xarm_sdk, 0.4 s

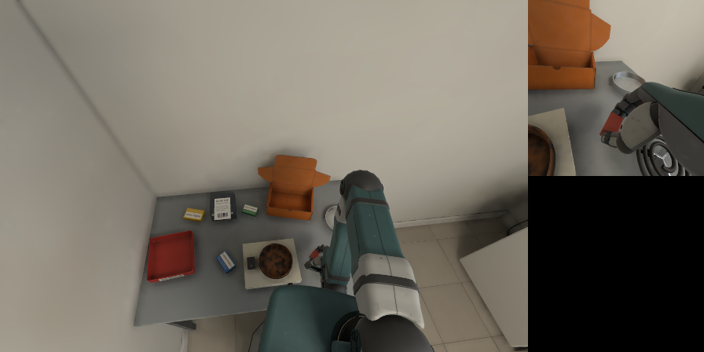R 376 71 885, 21 44 -87, 89 -45 -1, 31, tips 15 26 124, 19 72 125, 5 72 125. Base. Camera 11 191 1878, 57 15 -80, 26 -97 0
arm.set_servo_cartesian([376.5, 70.6, 885.5, -179.5, -29.4, 63.1])
arm.set_gripper_position(274)
arm.move_thumb(14.7, 26.4, 123.7)
arm.move_index(19.3, 72.1, 124.9)
arm.move_middle(4.7, 72.5, 125.0)
base.move(0.0, 0.0, 0.0)

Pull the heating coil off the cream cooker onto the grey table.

arm.set_servo_cartesian([377.1, 66.5, 851.5, -179.9, -29.0, 62.8])
arm.set_gripper_position(142)
arm.move_thumb(22.3, 76.2, 94.9)
arm.move_index(20.2, 36.2, 109.8)
arm.move_middle(4.2, 52.7, 117.6)
base.move(0.1, 0.0, 0.0)
